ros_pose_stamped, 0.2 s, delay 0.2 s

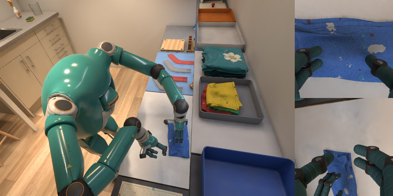R 451 -201 117, 46 0 -89, -89 0 -46, 31, tips 0 -24 145, 12 23 147, -12 24 147. L 530 -25 35, 1 -4 -100, -13 99 -4, 68, tips 0 43 146, 12 -42 147, -12 -42 147. Base. Camera 526 -557 877, -20 67 -71, 97 22 -7
right_pose: {position: {x: 0.4508, y: -0.2009, z: 0.1175}, orientation: {x: -0.687, y: 0.688, z: -0.167, w: 0.165}}
right_gripper: {position: 0.0309}
right_thumb: {thumb_x: 0.0000, thumb_y: -0.0245, thumb_z: 0.1454}
right_index: {index_x: 0.0115, index_y: 0.0235, index_z: 0.1466}
right_middle: {middle_x: -0.0115, middle_y: 0.0236, middle_z: 0.1466}
left_pose: {position: {x: 0.5300, y: -0.0252, z: 0.0352}, orientation: {x: -0.068, y: 0.998, z: -0.019, w: 0.002}}
left_gripper: {position: 0.0681}
left_thumb: {thumb_x: 0.0000, thumb_y: 0.0431, thumb_z: 0.1455}
left_index: {index_x: 0.0115, index_y: -0.0420, index_z: 0.1466}
left_middle: {middle_x: -0.0115, middle_y: -0.0422, middle_z: 0.1468}
base: {forward: 0.0000, left: 0.0000, turn_left: 0.000}

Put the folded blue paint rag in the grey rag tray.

right_gripper: {position: 0.0306}
right_thumb: {thumb_x: 0.0000, thumb_y: -0.0249, thumb_z: 0.1457}
right_index: {index_x: 0.0115, index_y: 0.0234, index_z: 0.1467}
right_middle: {middle_x: -0.0115, middle_y: 0.0238, middle_z: 0.1468}
left_pose: {position: {x: 0.5302, y: -0.0238, z: 0.0173}, orientation: {x: -0.067, y: 0.998, z: -0.019, w: 0.002}}
left_gripper: {position: 0.0684}
left_thumb: {thumb_x: 0.0000, thumb_y: 0.0434, thumb_z: 0.1455}
left_index: {index_x: 0.0115, index_y: -0.0426, index_z: 0.1466}
left_middle: {middle_x: -0.0115, middle_y: -0.0419, middle_z: 0.1467}
base: {forward: 0.0000, left: 0.0001, turn_left: 0.000}
